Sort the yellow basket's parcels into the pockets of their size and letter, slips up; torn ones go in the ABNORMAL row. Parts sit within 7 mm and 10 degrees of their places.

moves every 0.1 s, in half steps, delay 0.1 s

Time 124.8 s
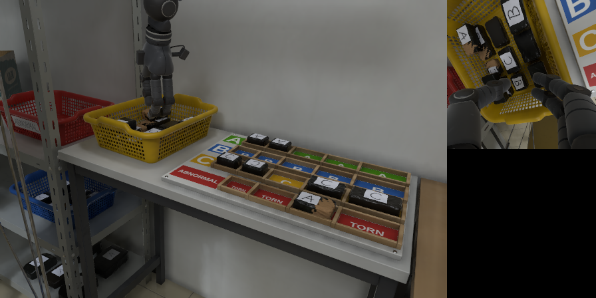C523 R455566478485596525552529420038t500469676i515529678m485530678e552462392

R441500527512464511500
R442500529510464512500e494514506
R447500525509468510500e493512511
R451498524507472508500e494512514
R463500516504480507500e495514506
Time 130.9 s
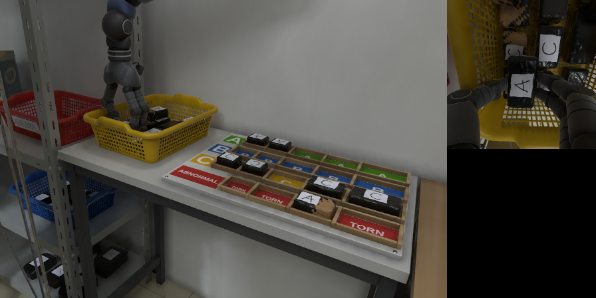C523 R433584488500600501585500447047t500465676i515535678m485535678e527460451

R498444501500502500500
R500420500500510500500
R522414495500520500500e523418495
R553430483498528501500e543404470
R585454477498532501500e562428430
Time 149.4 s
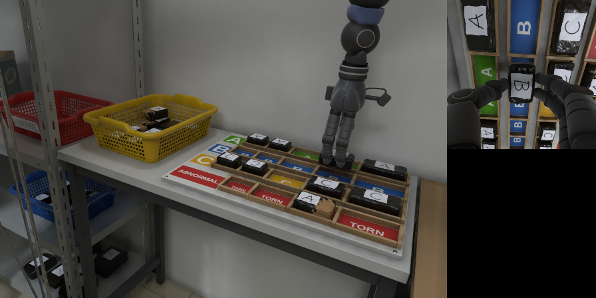C523 R572580442500600500451500413043t500466676i515532678m485533678e559422359

R499532498e498552486
R499528498e497552484
R497524497e498542492
R497514503t500506499i500496499m500495499e499524503
R496512501t500502500i500499500m500498500e498524501
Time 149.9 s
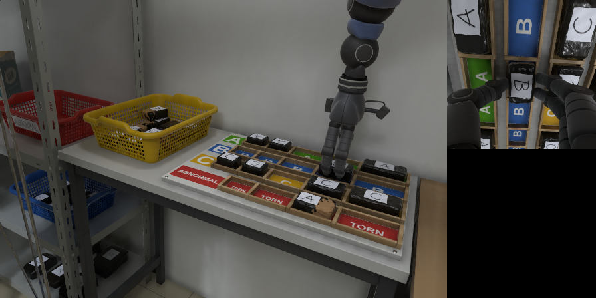C523 R573587441500600501451501413043t500466676i515532678m485533678e559430357

R498502501t500499500i500501500m500501500e497520499
Rt500498500i500502500m500502500
Rt500497500i500503500m500503500
hold
Ri500502500
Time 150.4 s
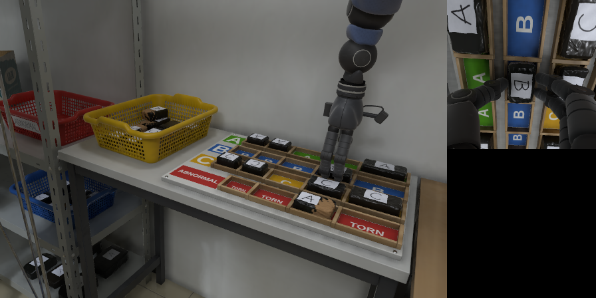C523 R573589441500600500451501413049t500463677i515535678m485536678e558434357

R497492499
R497478499t500499500i500501500
R494462502500498500500t500505500i500496500m500495500
R480448510500494500500i500495500
R463442522502488499500t500505500i500495500m500495500
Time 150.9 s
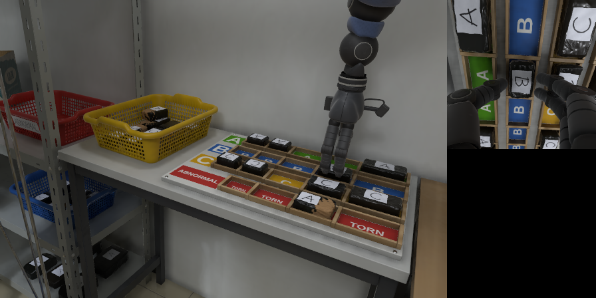C523 R572584442500600501452501412047t500465677i515534678m485534678e558432355

R440452542504480499500i500499500m500498500
R419468555504474499500t500505499i500497499m500496499e504488532
R408478562504470499500t500502500i500499500m500499500
R406478561506470498500t500501500i500499500m500499500
R407478559506470498500t500499500
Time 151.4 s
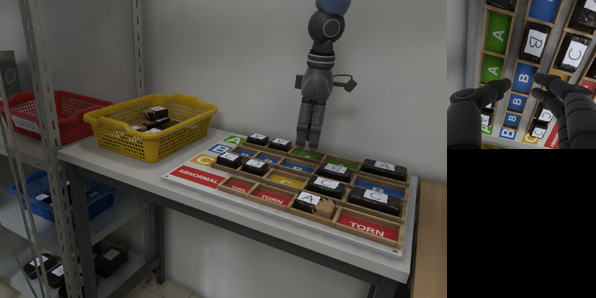C523 R555575454501600504471505404037t500470676i515530678m485530678e559428359

R407480559506470500500t500499500e501498550
R408480560506468500500
R408480562506468500500
R408480560506470500500
R408480560506470500500e496498562
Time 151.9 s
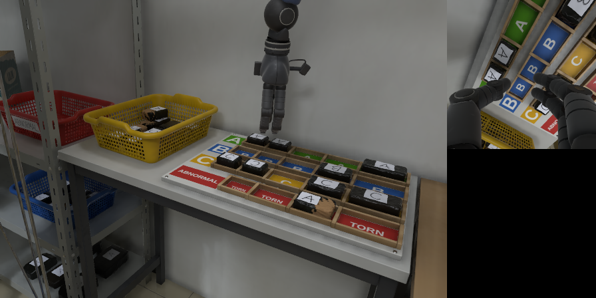C523 R531570470501599510499510401038t500469677i515530678m485530678e559427372

R407480559505470503500e496496562
R408480560505470503500e493502565
R408484560507470502500e494502561
R408488560509468503500e490508560
R410490560512468505500e489512552
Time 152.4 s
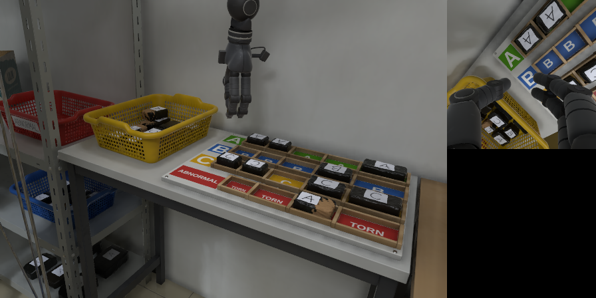C523 R507566486496599515526515405038t500469677i515530678m485530678e558427390

R410494560512470505500e490516549
R408496562514470506500e490516547
R408498560515470508500
R408500560516468510500
R412502559514470510500
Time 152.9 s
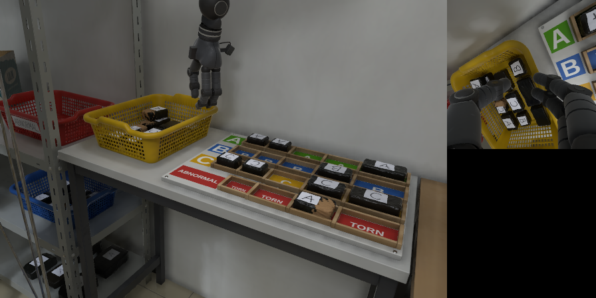C523 R484566502486596523550527418038t500469677i515530678m485530678e554430405

R410500562514470510500e482524550
R410500560514470510500e479524553
R419500555512472511500e481522546
R429500548509476510500
R446498536509482508500
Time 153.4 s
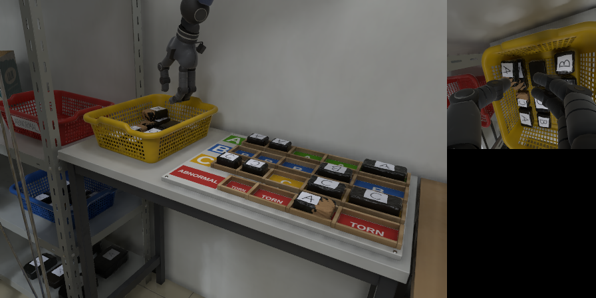C523 R461566518471592528566540437038t500469677i515530678m485530678e549436419

R464500524506488506500
R482498510
R492498502
hold
hold
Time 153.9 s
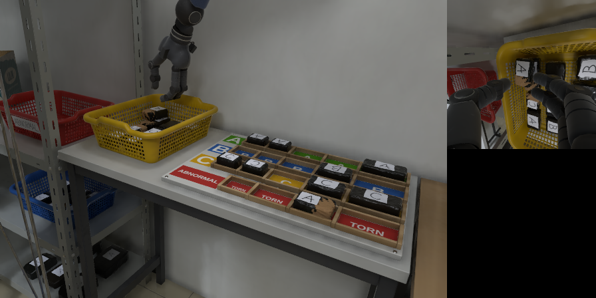C523 R455567522466590528569544443038t500469677i515530678m485530678e547439424

hold
hold
R497516499
R496536499500498500500
R495554497
R496560499501500497500
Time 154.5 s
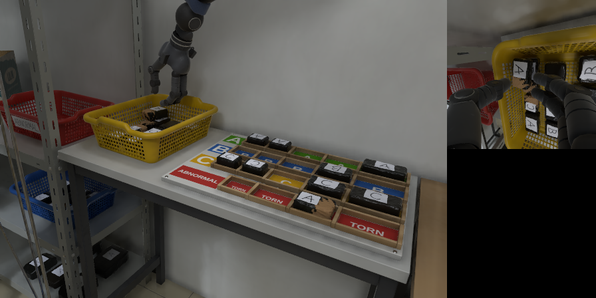C523 R455572523465590528570545444038t500469677i515530678m485530678e546441425

R497554497
R496536499e494518506
R497522499500500500500e495514504
R499516498e496512501
R506510494
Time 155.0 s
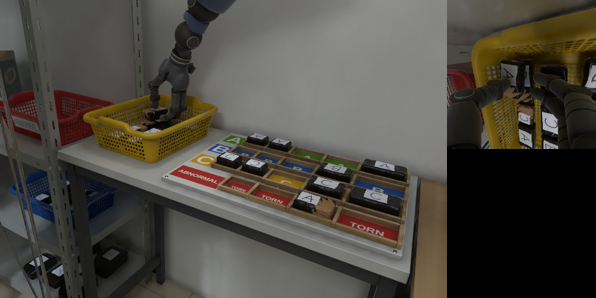C523 R455583522466590528570544444038t500469677i515530678m485530678e544448427

R513502489
R519500486
R517498486t500497500i500505500m500505500
R508488493t500493499i500507500m500507500
R497478499499500498500t500493499
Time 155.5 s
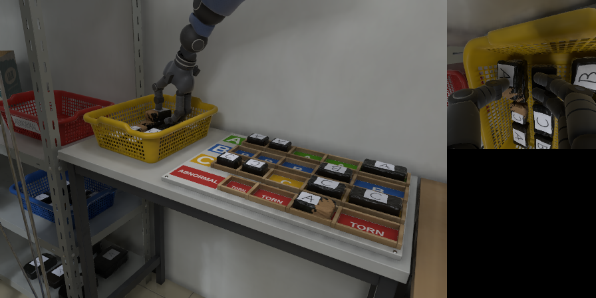C523 R459584520466590528570544444044t500466677i515532678m485532678e546449423

R491474505496500495500t500496500
R488480508493500492500t500500501
R485486511490500488500
R480492510489500487500t500501500
R481492512489500485500
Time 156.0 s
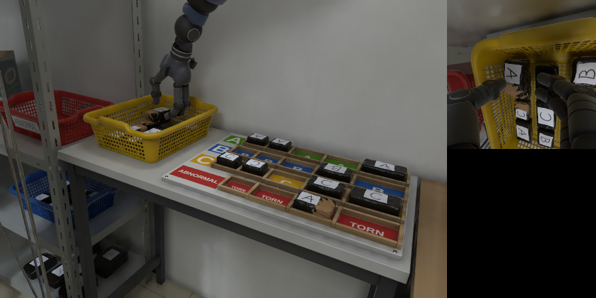C523 R457579521471593524572537442053t500461677i515537678m485536678e544444428

R483492512486500483500
R483492512486500483500
R483494512487500485500
R484494509489500487500
R488494508493500490500
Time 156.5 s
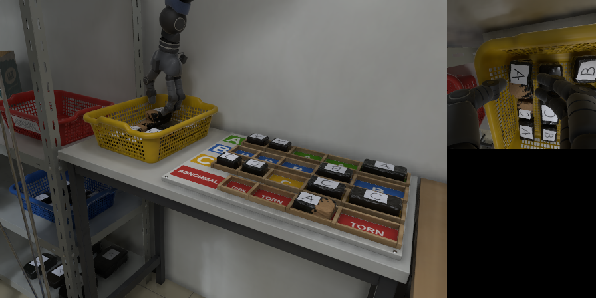C523 R453578524483598513576521439053t500461677i515537678m485537678e535440445

R492496502496500493500
hold
R497498499
hold
hold
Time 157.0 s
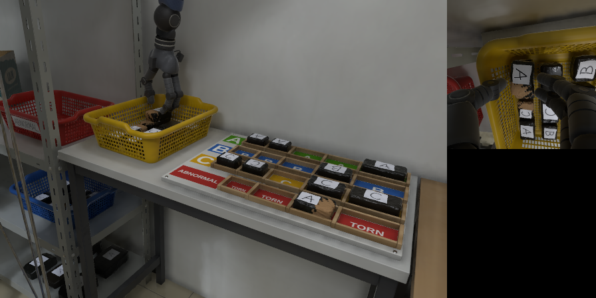C523 R452578525487599511577517438053t500461677i515537678m485537678e532438451

R496506501503500503500
R496512499504500505500
R499518498504498505500
R497520499506498505500
R497522499503500503500e505514490
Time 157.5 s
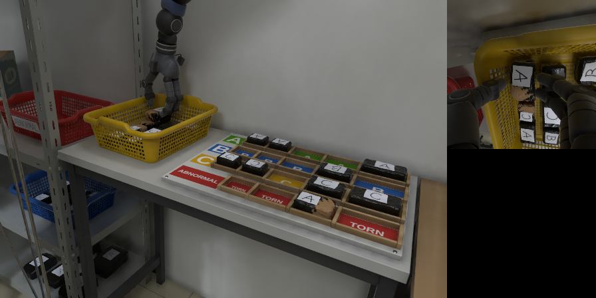C523 R452581525484598513577521439053t500461677i515537678m485537678e533441449

R496518499e498510501
R498508501497500497500e491506511
R499500498493500492500e486496521
R499496498492500488500
R501496496489500485500
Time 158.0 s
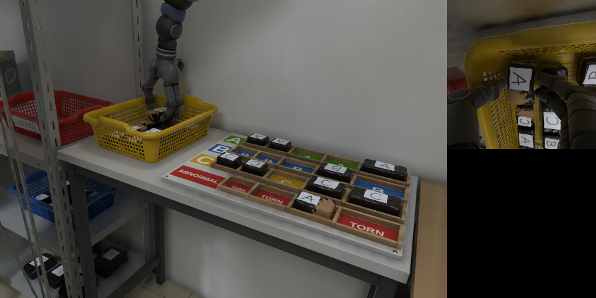C523 R452585525486598511577518439053t500461677i515537678m485537678e531442450

R501494496489500485500
R501494497489500485500
R501496497490500488500
R501498497493500492500t500504500i500496500m500496500
R501498497496500495500t500512500i500489500m500488500
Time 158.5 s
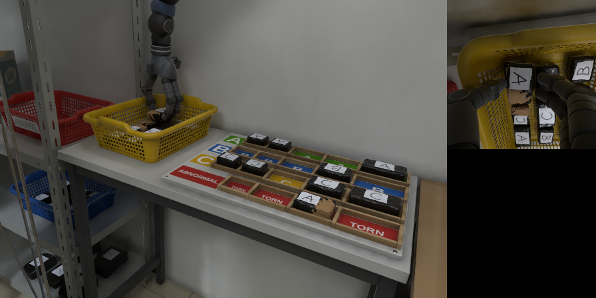C523 R454584524497600502578503438053t500461677i515537678m485536678e524439460

R499498498497500497500t500512500i500489500m500488500
R497496499t500501500i500501500m500499500
R496498499499500498500t500503498i500499499m500498498
Rt500507497i500497498m500496497
Rt500508497i500495498m500494498
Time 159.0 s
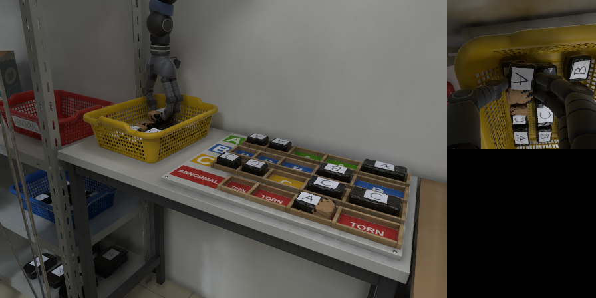C523 R454584524500600501578501438045t500466677i515533678m485533678e522438462

R497494499i500495499
R497480499t500508498i500494499m500493499
R497460499
R499432498500506500500
R503416495500512500500
